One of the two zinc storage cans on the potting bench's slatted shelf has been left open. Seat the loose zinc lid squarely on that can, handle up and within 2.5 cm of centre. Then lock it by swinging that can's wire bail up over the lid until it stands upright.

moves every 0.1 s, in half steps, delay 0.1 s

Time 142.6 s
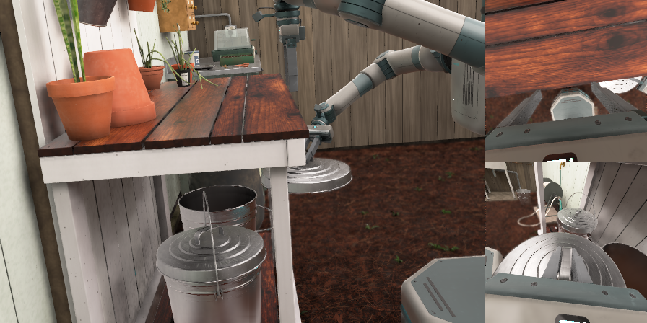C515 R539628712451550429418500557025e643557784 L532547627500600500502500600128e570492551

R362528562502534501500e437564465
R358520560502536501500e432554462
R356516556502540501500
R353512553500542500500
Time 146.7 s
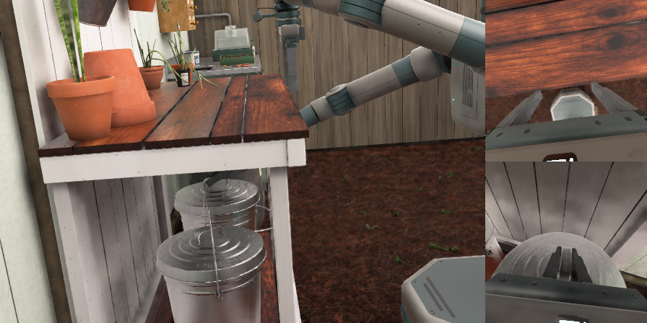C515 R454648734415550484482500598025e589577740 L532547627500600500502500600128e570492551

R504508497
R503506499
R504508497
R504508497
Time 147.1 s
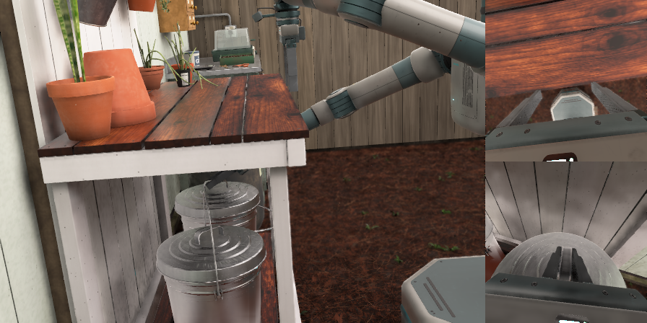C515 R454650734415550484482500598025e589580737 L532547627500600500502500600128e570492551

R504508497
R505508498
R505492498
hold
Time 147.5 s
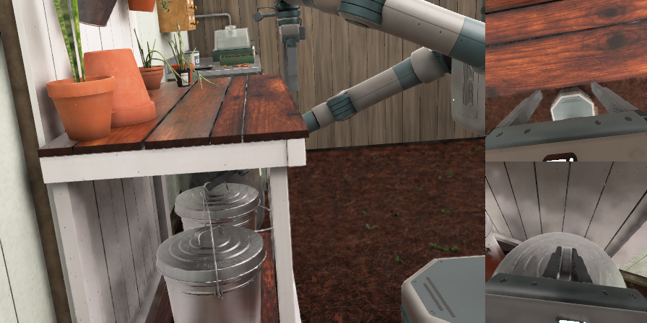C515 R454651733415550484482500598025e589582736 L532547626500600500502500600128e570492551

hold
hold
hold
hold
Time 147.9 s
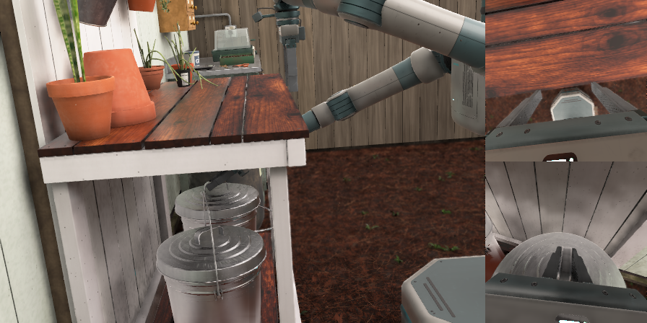C515 R454651734415550484482500598025e589581737 L532547627500600500502500600128e570492551

R503494499502500501525
hold
hold
hold
hold
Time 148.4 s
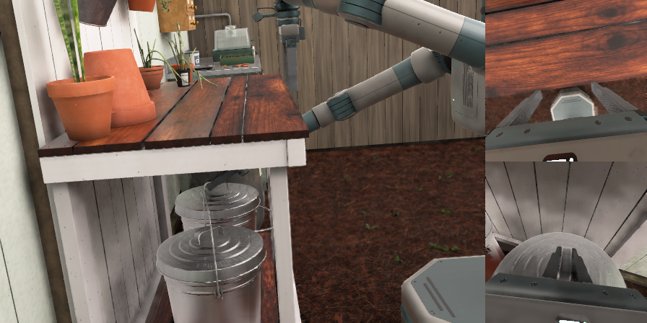C515 R454651734415550484482500598033e589581737 L532547627500600500502500600128e570492551

R504496497
R514488499
R535474504502498501500
R565462511506496501500
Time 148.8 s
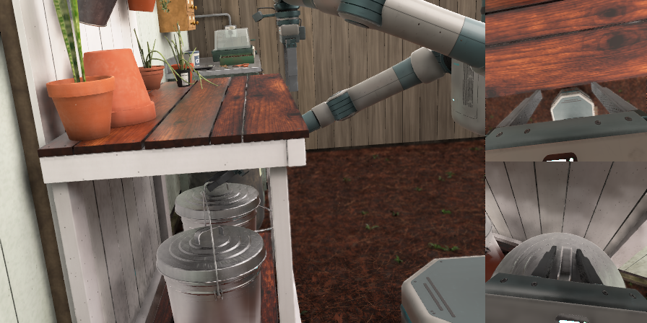C515 R456650734415550485482499598050e591579740 L532547627500600500502500600128e570492551

R597458520512492502500
R621466525518488505500
R639476530524486507500e577414608
R644486533530482508500e584436596
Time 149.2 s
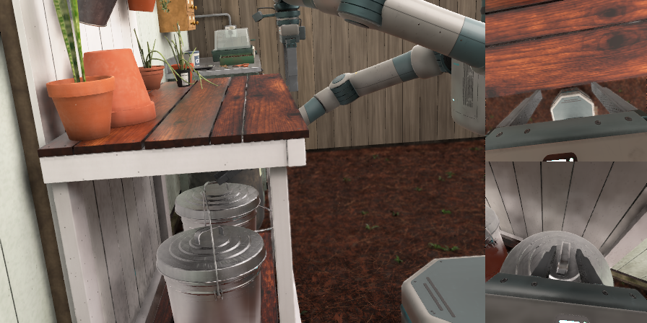C515 R469644737414549485478492597050e600562759 L532547626500600500502500600128e570492551

R646492534534480510500
R643498535538478510500
R639502535540478511500
R634506534541476512500
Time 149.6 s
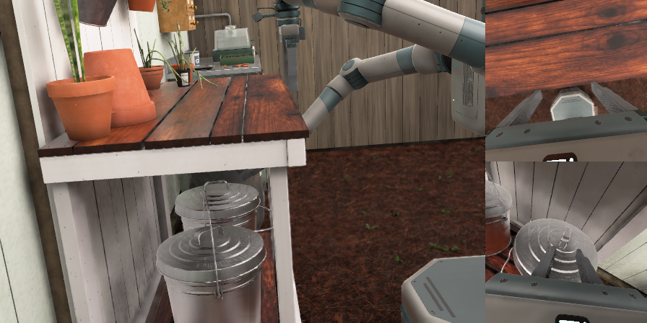C515 R495644744413547485468469590050e614554772 L532547627500600500502500600128e570492551

R631512532541476512500
R626516532541476512500
R619520528541478512500
R610524525542478515500
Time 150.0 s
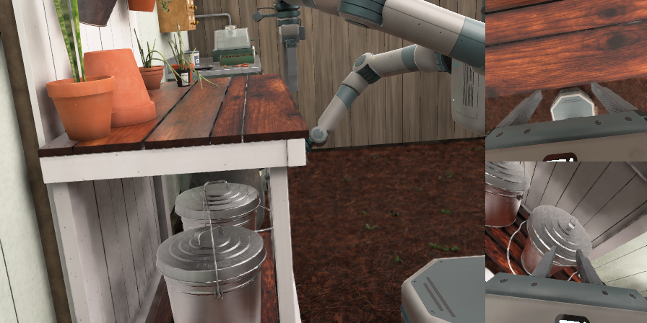C515 R513646749412545485461450577050e629553780 L532547627500600500502500600128e570492551

R599532519543478513500e558516519
R588538515543480513500
R578546507543480513500
R566552501543480513500
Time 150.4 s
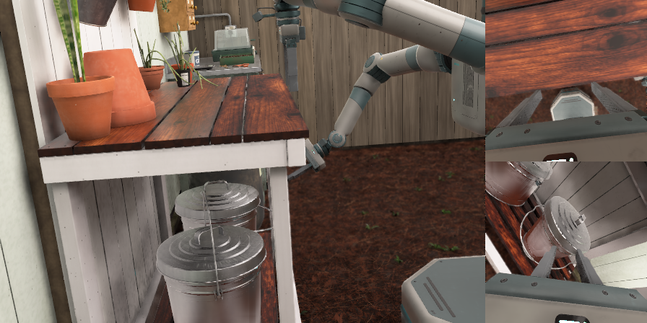C515 R529652753411543485457430558050e637555783 L532547627500600500502500600128e570492551

R552560493543480513500
R538568485543480513500e489556482
R526578478543482513500e478566474
R510588469543482513500e460576461
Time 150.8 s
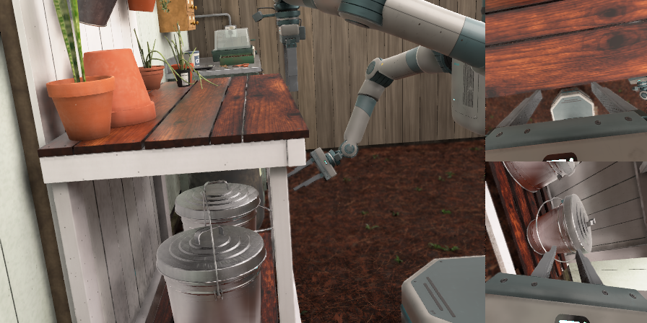C515 R538664751409539485458415531050e636563781 L532547627500600500502500600128e570492551

R496596459544482511500e444588448
R483596453541484512500e438588440
R476586457535488508500
R475568463527492506500
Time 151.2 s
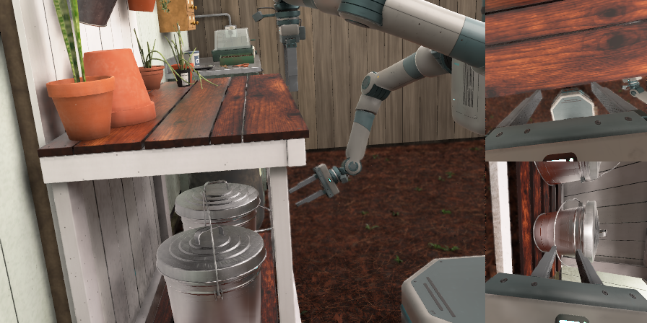C515 R536678746408537485461408509050e627577772 L532547627500600500502500600128e570492551

R479546472519494504500
R486528480511496504500
hold
hold
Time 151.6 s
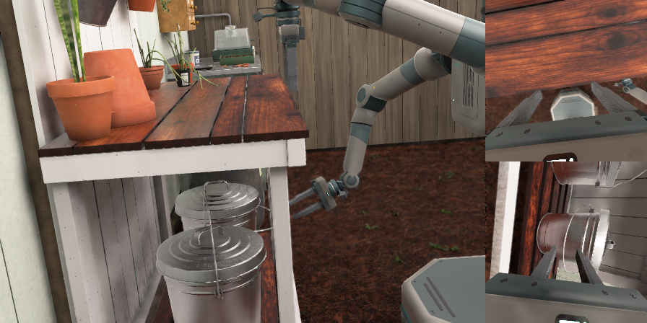C515 R533686741408536485464407498050e623583767 L532547627500600500502500600128e570492551

hold
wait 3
R500500500
hold
R500500500
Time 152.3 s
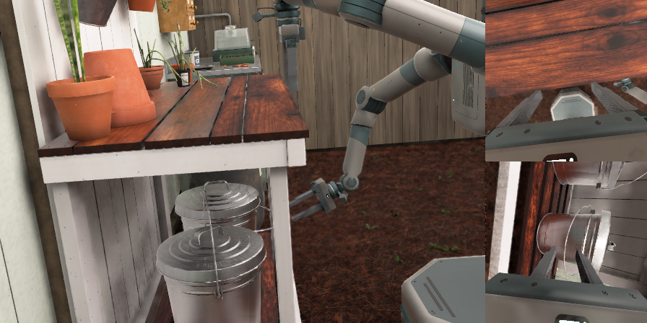C515 R533687741408536485464407498050e623584766 L532547627500600500502500600128e570492551

hold
hold
R484504496500500500494
R465512492500500500483
R444520489
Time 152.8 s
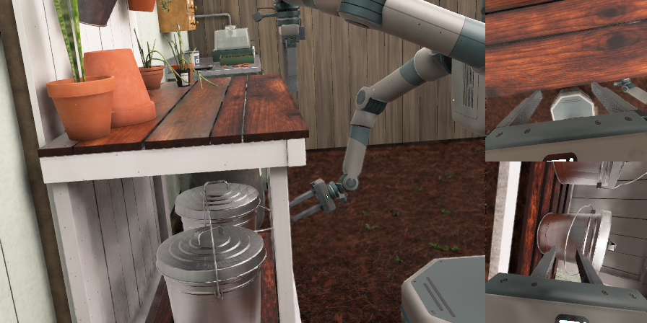C515 R532687741408536485464407498034e622585765 L532547627500600500502500600128e570492551

R432526487501500498494
R433526488e456532448
R444520489e460528452
R460514494
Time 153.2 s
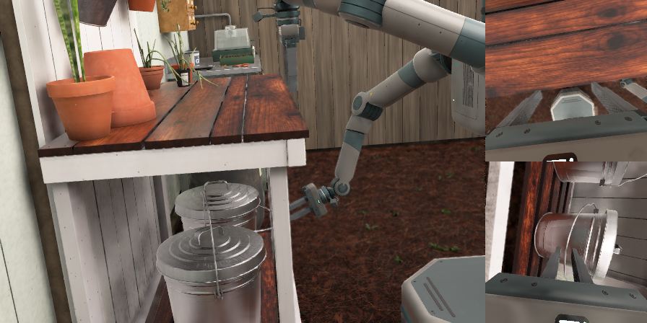C515 R521692739408536485464407497027e616590758 L532547627500600500502500600128e570492551

R473508494
hold
R494500499500502500497
hold
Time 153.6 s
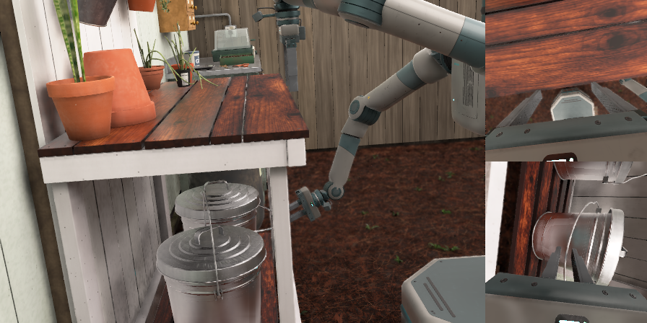C515 R517694738408537485463407497025e614591755 L532547627500600500502500600128e570492551

R500498500502500501476
hold
hold
R501498498500500500500
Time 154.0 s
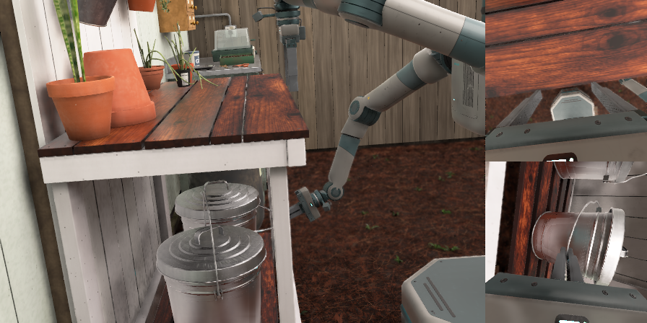C515 R516694738408536486464407497005e614592755 L532547626500600500502500600128e570492551

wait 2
R505478498499500502500
R507456499
R510428499500500504500
R507408499501500507500e515442550
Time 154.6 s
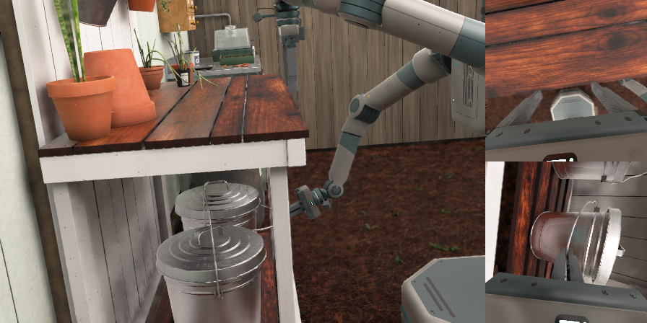C515 R517689739408536486464407497005e615588759 L532547627500600500502500600128e570492551

R501392498500500509500e515434550
R492382498499500511500e516432548
R481374496499500511500e518434545
R472372496499500511500e515438538
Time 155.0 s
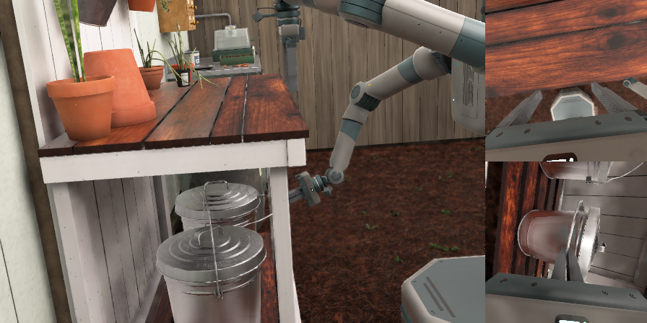C515 R516669738406531486469405498004e618576767 L532547627500600500502500600128e570492551

R461374496500500512500e507440529
R452378496499500513500
R441384494499500513500
R432388494499498511500
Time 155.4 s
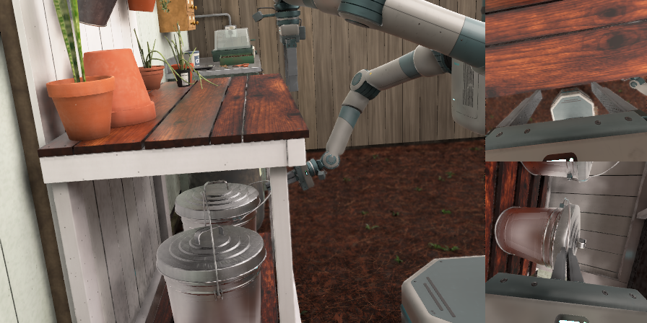C515 R509652738405526486474404498004e620567772 L532547627500600500502500600128e570492551

R423392494499500511500
R417400492499500511500
R412410494499500511500e457476483
R405416493499500511500e452482475
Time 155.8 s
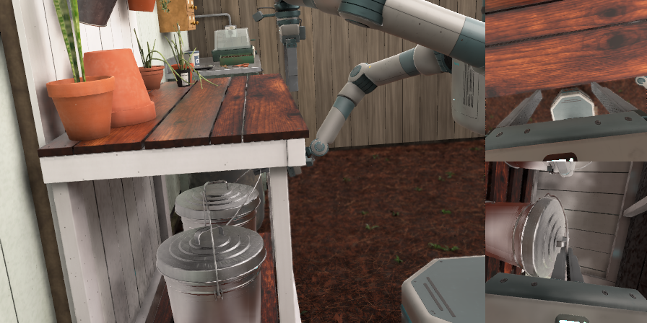C515 R496636737403521485479402499005e616561772 L532547626500600500502500600128e570492551

R399424491500500512500e445490467
R395432491500500512500e438500458
R390442491499500511500
R388452492499500511500
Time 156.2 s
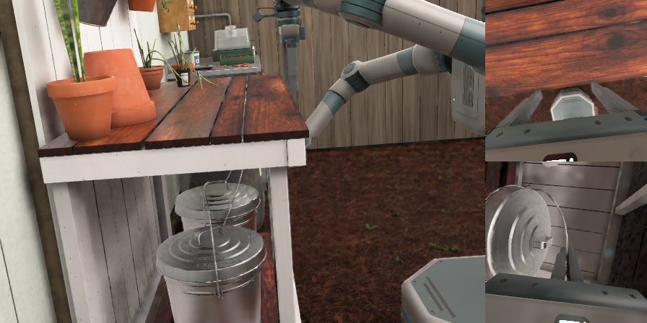C515 R479625736402516485484401499005e607559766 L532547626500600500502500600128e570492551

R395464491500502509500
R405472493500502509500
R423482494
R440488496499500506500
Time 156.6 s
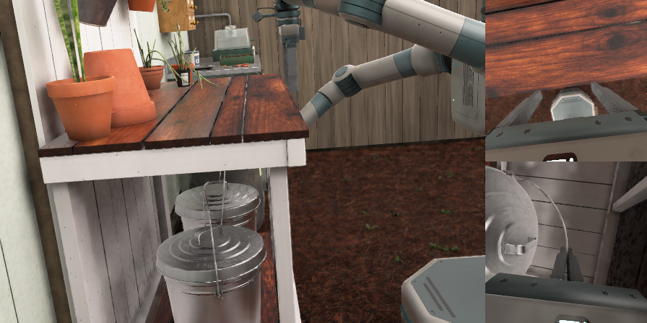C515 R463621734402511485489401499005e597562757 L532547627500600500502500600128e570492551

R458492497
R471494498
R485494498501502503500
hold
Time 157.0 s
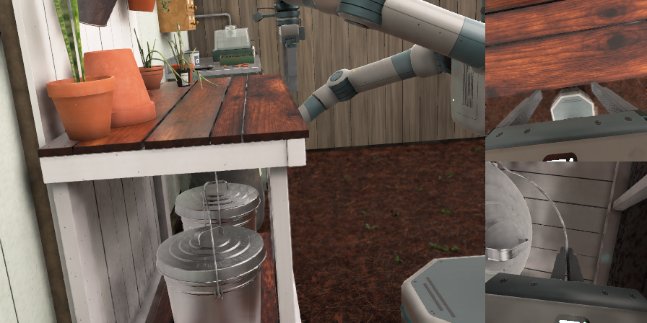C515 R456620734402510485490400499005e593565751 L532547627500600500502500600128e570492551

hold
hold
R502496501500500500540
R503496499500500500540
R503496499500500500533
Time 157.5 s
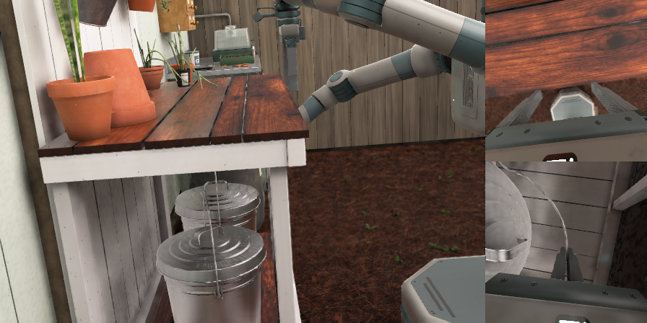C515 R456620734402509485491400499032e593565751 L532547627500600500502500600128e570492551

hold
hold
hold
R506496497500500500506e496498495
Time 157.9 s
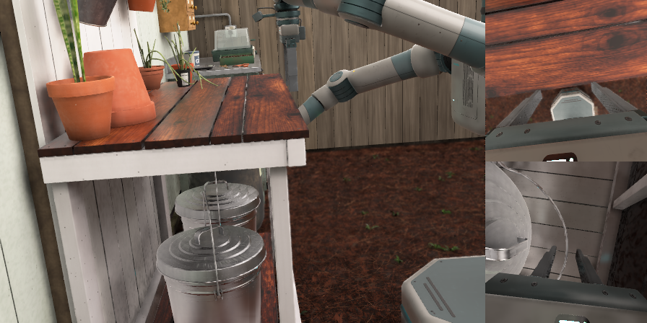C515 R456620734402510485490400499050e593565751 L532547627500600500502500600128e570492551

R525494500e507492513
R548492504500500500510
R578492512
R600492515500500500509
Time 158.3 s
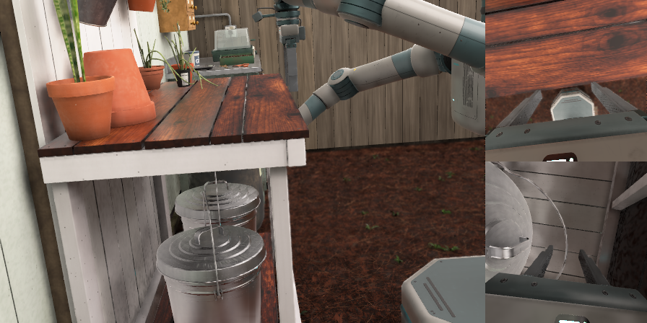C515 R464620736402510485490400499075e597563756 L532547627500600500502500600128e570492551

R613492515
R618492514499500502510e576478568
R620494515
R618496514502498501505
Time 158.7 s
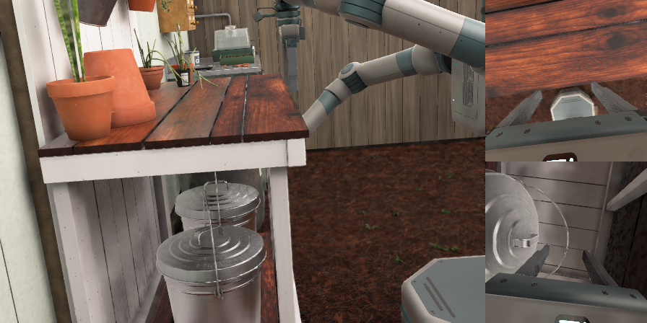C515 R483619738401509486490400500090e610559768 L532547626500600500502500600128e570492551

R602498514
R582500509500498500500
R550500505
R525498500
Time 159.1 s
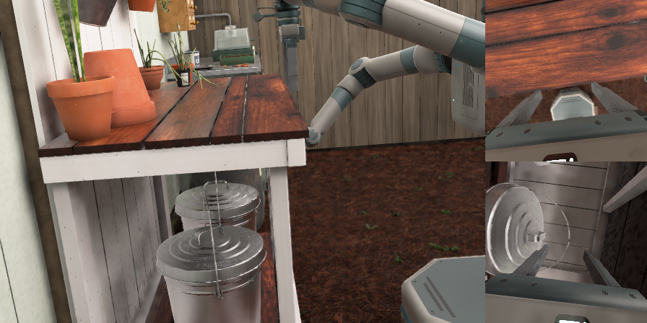C515 R495619740402510485490400499090e620557775 L532547627500600500502500600128e570492551

R510496499
hold
hold
hold
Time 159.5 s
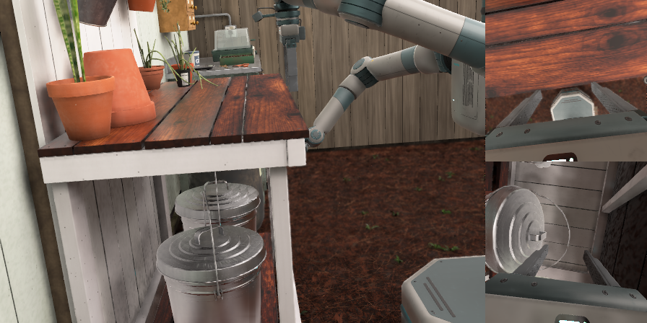C515 R496619740402510485490400499090e621557776 L532547627500600500502500600128e570492551

hold
hold
hold
hold
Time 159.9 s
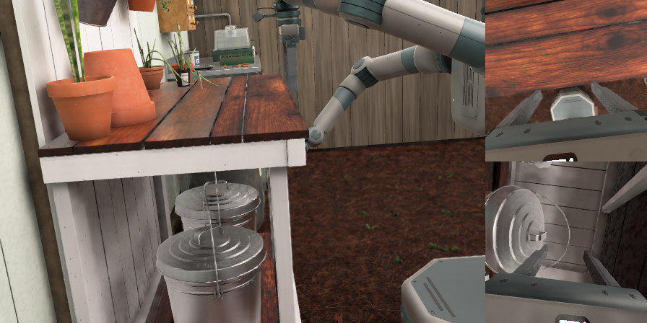C515 R496619740402510485490400499090e621557776 L532547627500600500502500600128e570492551

hold
hold
hold
hold
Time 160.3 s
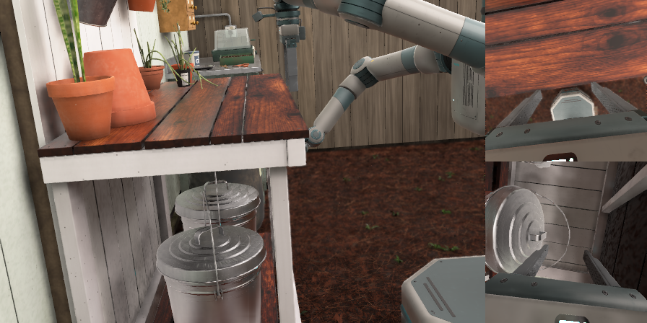C515 R496619740402510485490400499090e621557776 L532547627500600500502500600128e570492551

done
